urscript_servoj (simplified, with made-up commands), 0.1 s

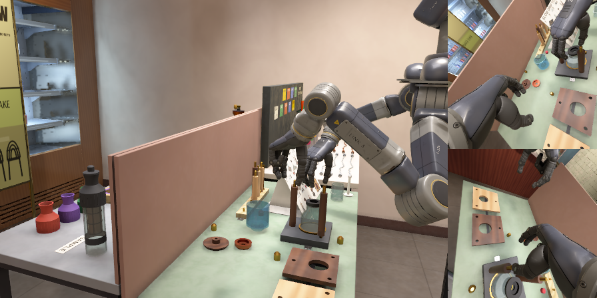R joints 3 65 -81 102 42 -76 43, 369 144 228, 0 0 -100, 62 79 0, 50, tips 15 14 124, 24 79 125, 7 80 125, -10 41 62, -22 39 55. L joints 78 55 -48 100 79 -100 -34, 419 369 299, 0 0 -100, -77 64 0, 51, tips 15 -14 125, 23 -80 126, 6 -80 125, -10 -40 66, -21 -39 60. Torso joints 587. Base. Camera 263 1254 559, 35 -91 -21, -93 -36 1
right: servoj([0.0526, 1.1392, -1.4068, 1.7859, 0.7400, -1.3232, 0.7474])
right: rq_move(122)
right: set_thumb([0.015, 0.014, 0.124])
right: set_index([0.024, 0.079, 0.125])
right: set_middle([0.007, 0.080, 0.125])
right: set_ring([-0.010, 0.041, 0.062])
right: set_little([-0.022, 0.039, 0.055])
left: servoj([1.3617, 0.9684, -0.8428, 1.7476, 1.3762, -1.7520, -0.5883])
left: rq_move(120)
left: set_thumb([0.015, -0.014, 0.125])
left: set_index([0.023, -0.080, 0.126])
left: set_middle([0.006, -0.080, 0.125])
left: set_ring([-0.010, -0.040, 0.066])
left: set_little([-0.021, -0.039, 0.060])
set_torso([0.587])
set_base([0.000, 0.000, 0.0000])

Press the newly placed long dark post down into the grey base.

right: servoj([0.0546, 1.1303, -1.4140, 1.7817, 0.7279, -1.3124, 0.7471])
right: rq_move(120)
right: set_ring([-0.010, 0.041, 0.064])
right: set_little([-0.022, 0.040, 0.057])
left: servoj([1.3619, 0.9682, -0.8427, 1.7484, 1.3765, -1.7524, -0.5879])
left: set_thumb([0.015, -0.014, 0.124])
left: set_index([0.023, -0.079, 0.126])
set_base([0.000, 0.000, -0.0003])
